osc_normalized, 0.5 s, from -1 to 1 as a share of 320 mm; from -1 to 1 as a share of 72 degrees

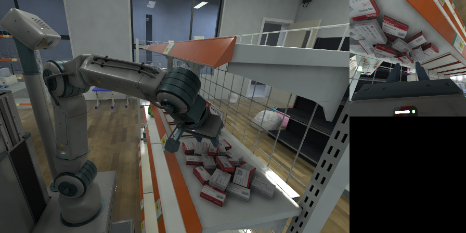R 488 -169 1037, 53 39 -75, -65 75 -7, 42. Base. Camera 290 -561 1280, 22 90 -38, 98 -22 5

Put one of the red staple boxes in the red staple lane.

[0.078, 0.032, -0.016, -0.023, 0.042, 0.189, 0.24, 0.000, 0.000, 0.000]
